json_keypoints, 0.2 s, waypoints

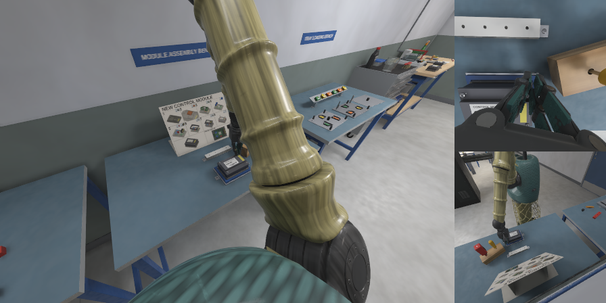R 556 -548 927, 1 -3 -100, -44 -90 2, 8. Base. Head -43 42. Camera 111 -58 1514, 54 -51 -67, -68 -73 0
{"arm": {"points": [554.3, -544.7, 1047.0, 561.8, -535.9, 926.8, 549.8, -560.7, 927.4]}, "base": [0.0, 0.0, 0.000], "head": [-0.751, 0.734]}

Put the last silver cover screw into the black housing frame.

{"arm": {"points": [553.5, -544.8, 1046.2, 562.9, -531.9, 925.9, 546.9, -565.0, 926.7]}, "base": [0.0, 0.1, -0.001], "head": [-0.749, 0.734]}
